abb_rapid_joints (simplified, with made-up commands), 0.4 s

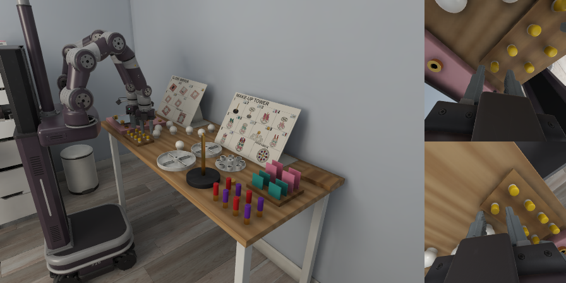R joints -19 17 38 102 0 24 137, 377 -77 66, -1 0 -100, -89 46 0, 36. L joints -24 17 35 108 1 20 -23, 352 58 66, 0 0 -100, -73 -69 0, 36. Torso joints 628. Base. Camera 0 -1437 600, 46 79 -40, 87 -50 1
T_ROB_R: MoveAbsJ [-19.3,17.2,37.9,101.6,0.3,23.6,136.7], v10, fine, tool0;
T_ROB_R: g_MoveTo 36.2;
T_ROB_L: MoveAbsJ [-23.9,17.4,34.8,107.8,0.6,20.0,-23.2], v10, fine, tool0;
T_ROB_L: g_MoveTo 36.2;
Set_torso [627.6];
Set_base [0.0,0.0,0.0];

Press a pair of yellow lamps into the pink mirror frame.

T_ROB_R: MoveAbsJ [-19.4,22.2,40.4,99.0,0.4,18.6,136.7], v100, fine, tool0;
T_ROB_L: MoveAbsJ [-23.7,22.7,37.4,104.8,0.8,15.1,-23.6], v100, fine, tool0;
